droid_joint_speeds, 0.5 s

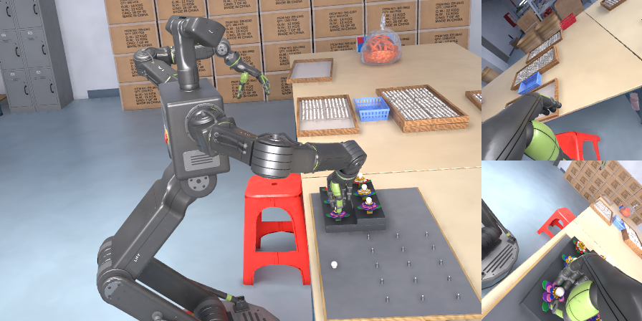R joints 103 75 -118 109 -57 54 113, 376 -278 74, 0 0 -100, 10 100 0, 23, tips 15 28 124, 21 66 125, 4 66 125, -12 66 122, -28 68 110. L joints 60 121 -49 124 104 -57 11, 313 456 254, 0 0 -100, -100 0 0, 96, tips 15 12 123, 21 -106 124, 4 -106 125, -13 -107 122, -28 -104 102. Torso joints 346. Base. Camera -153 -1725 815, 17 92 -35, 97 -21 -9

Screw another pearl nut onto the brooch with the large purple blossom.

[-0.08, -0.29, 0.06, -0.31, 0.24, 0.48, -0.79, 0.75, 0.000, 0.000, 0.000, 0.000, 0.000, 0.000, 0.000, 0.000, 0.000, 0.000, 0.000, 0.000, 0.000, 0.000, 0.000, 0.00, 0.00, 0.00, 0.00, 0.00, 0.00, 0.00, 0.00, 0.000, 0.000, 0.000, 0.000, 0.000, 0.000, 0.000, 0.000, 0.000, 0.000, 0.000, 0.000, 0.000, 0.000, 0.000, -0.001, 0.000, 0.000, 0.000]
